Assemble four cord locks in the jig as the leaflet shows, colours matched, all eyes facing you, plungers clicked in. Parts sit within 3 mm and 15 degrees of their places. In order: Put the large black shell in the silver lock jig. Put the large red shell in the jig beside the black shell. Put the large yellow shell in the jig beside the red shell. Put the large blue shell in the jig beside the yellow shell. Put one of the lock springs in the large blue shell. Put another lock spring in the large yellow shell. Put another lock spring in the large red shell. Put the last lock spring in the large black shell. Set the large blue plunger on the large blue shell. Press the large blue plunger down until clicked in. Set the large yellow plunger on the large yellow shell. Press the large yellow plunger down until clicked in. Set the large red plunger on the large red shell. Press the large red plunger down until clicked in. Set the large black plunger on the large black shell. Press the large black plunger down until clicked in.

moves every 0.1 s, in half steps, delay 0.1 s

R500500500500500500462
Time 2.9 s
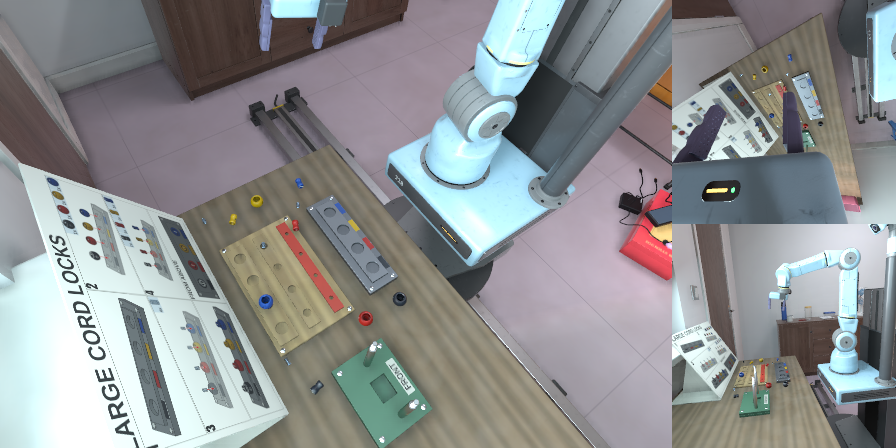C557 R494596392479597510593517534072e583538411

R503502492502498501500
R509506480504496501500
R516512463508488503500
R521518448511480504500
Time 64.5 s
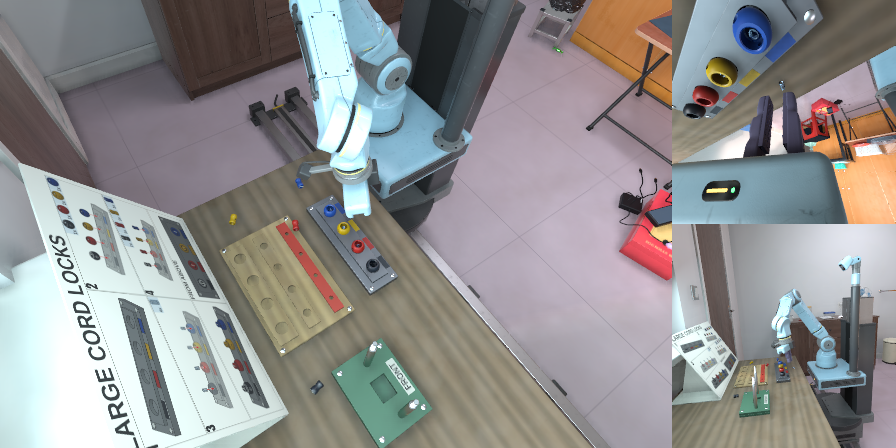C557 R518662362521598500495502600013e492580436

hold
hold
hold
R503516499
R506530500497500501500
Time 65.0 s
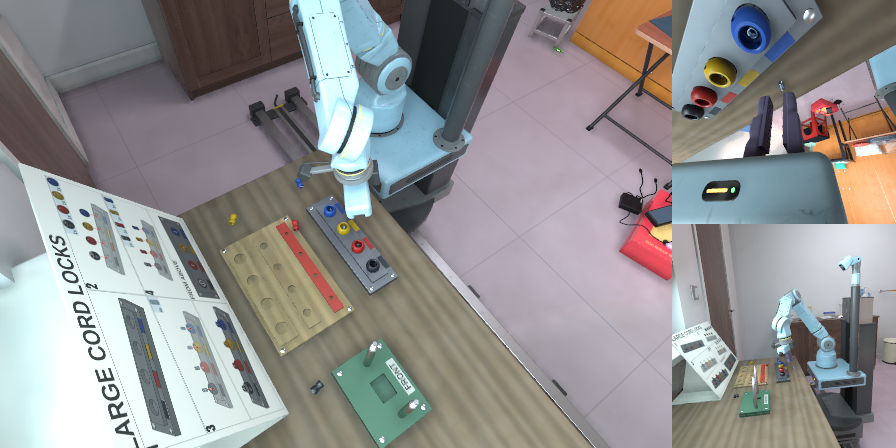C557 R518663362521598500495501600013e492581436

R506532500
R506524500
R504520499
R504516499
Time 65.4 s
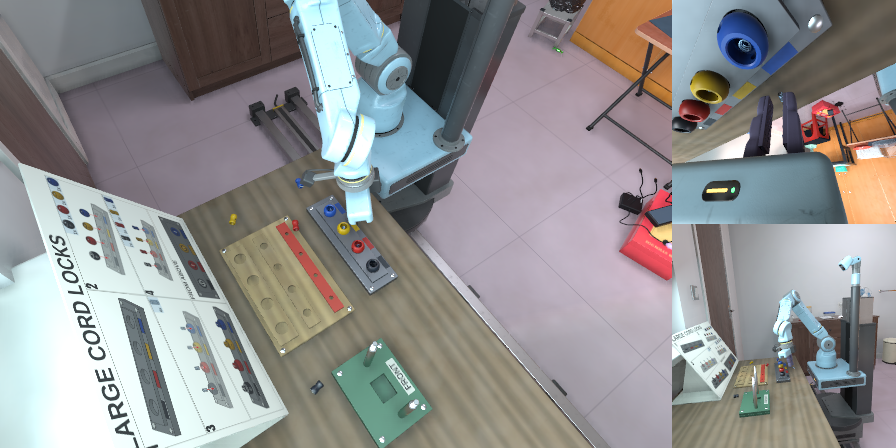C557 R520669362520598499495502600013e491582434

R503510499
R501504498500500500494
R501500498
hold
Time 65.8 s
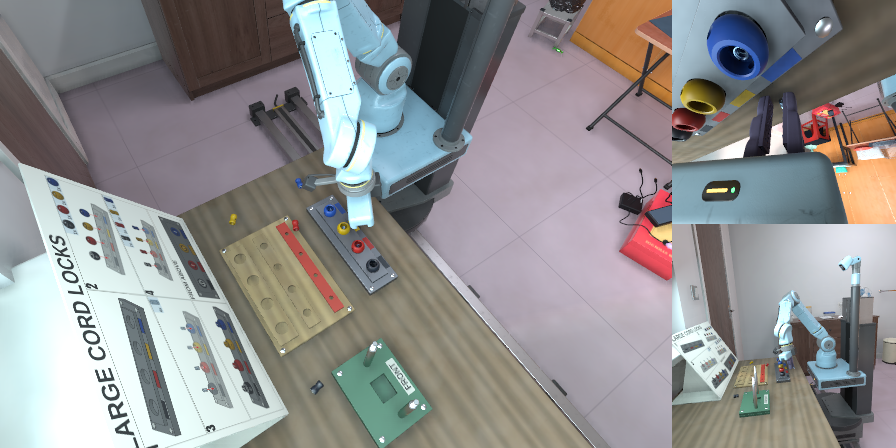C557 R520671362520598499495502600011e491583432

R500500500500500500497
hold
hold
R500498500
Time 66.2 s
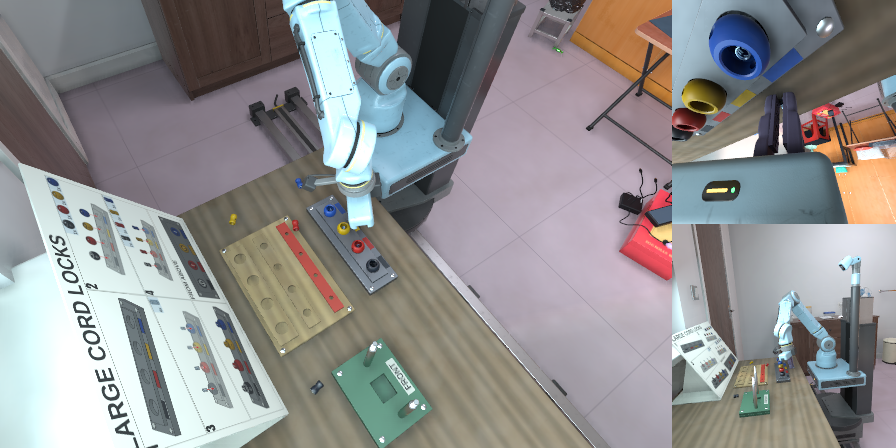C557 R520671362520598499495502600005e491583432

R500488500
R501476498501500504500
R502470490499498515500
R501472481498494529500
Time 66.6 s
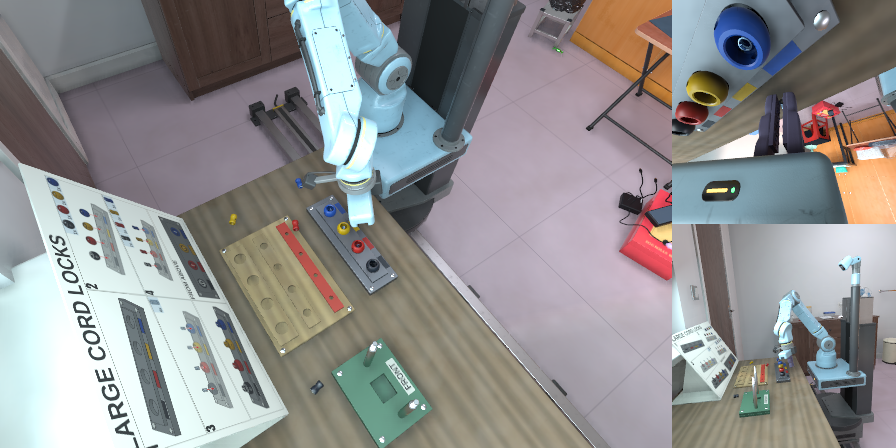C557 R520669362520598499495502600005e492582433

R500474470497492544500
R501474462493490555500
R502478458491488560500
R503480456489486564500
